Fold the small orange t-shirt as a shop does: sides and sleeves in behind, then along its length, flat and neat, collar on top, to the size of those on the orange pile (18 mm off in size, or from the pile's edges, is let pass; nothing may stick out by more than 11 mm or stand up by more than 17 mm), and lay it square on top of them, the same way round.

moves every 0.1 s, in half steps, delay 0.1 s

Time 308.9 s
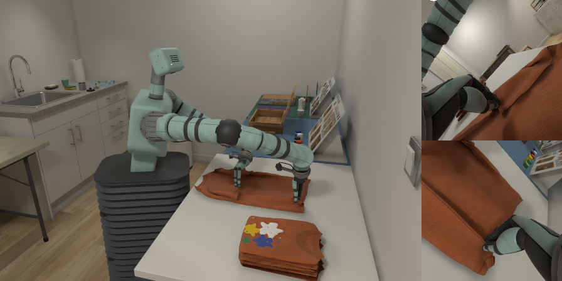C520 R579662519487594469538534586000t513534605i519541605m505541606e512584498 L524660549487589457527545585000t512460604i518460605m504463605e501633649

R496496503 L498496504
Lt500499499i500503499m499498500
L497496501i500502499
Lt500499499
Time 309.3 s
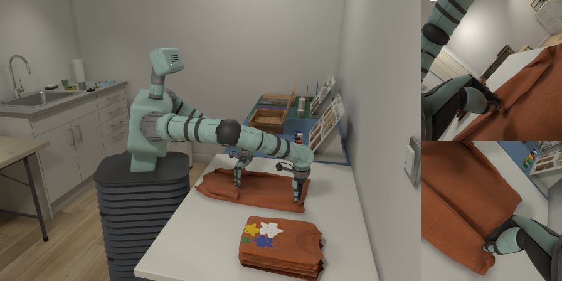C520 R579662519487594469538534586000t513534605i519541605m505541606e512584498 L524660549487589457526545585000t512463604i519457606m503460604e501633650

hold
hold
Lt500498499
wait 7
Lt500498499i501500500
hold
Li501499500
Li500499500
hold
hold
hold
hold
hold
Lt499498499
hold
Lm501500500
hold
L494496504499500502500t499500499i501497500m500499500
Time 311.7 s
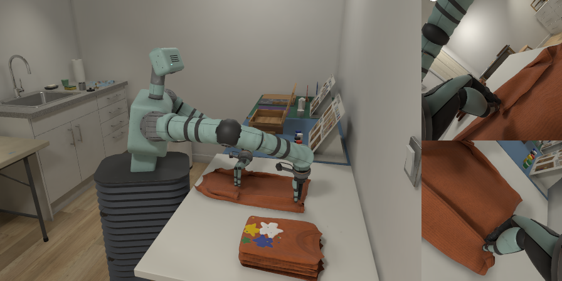C520 R579662519487594469538534586000t513534605i519541605m505541606e512584498 L524660549487589457526545585000t511464603i519459605m503459605e501633650

L488496507497500501500t499508500i502489502m499492501
L483498512495500502500t499516500i501483502m499487501
L482496511493500501500t500517501i501484501m500485501
L482496509493500501500i500486499m500489500
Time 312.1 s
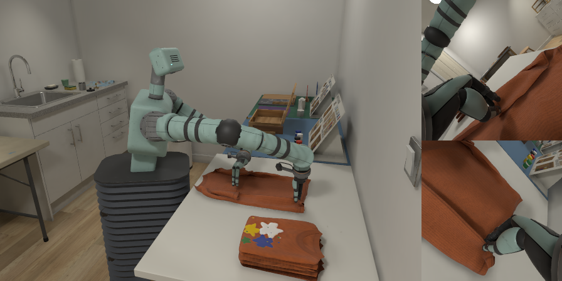C520 R579662519487594469538534586000t513534605i519541605m505541606e512584498 L522660551486588454526548584012t511474603i520450608m503450605e500635652

L482498509494500504500t501505500i499491499
L484500510494502504500t501501500i499496499
L485498508492502503500i499500499
L487502505
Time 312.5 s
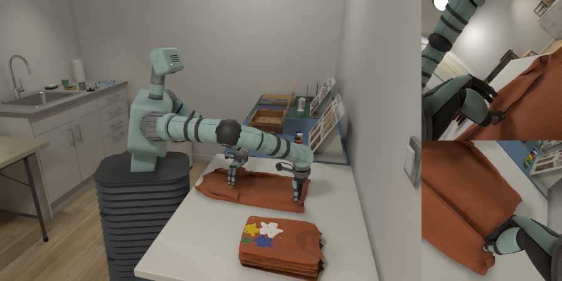C520 R579662519487594469538534586000t513534605i519541605m505541606e512584498 L519660552484585450525552582029t511482604i519439607m503442605e498638655

L488508501497500501500t501499500
L488512497i499500500
L489514495t501499501i499501500
L490510493
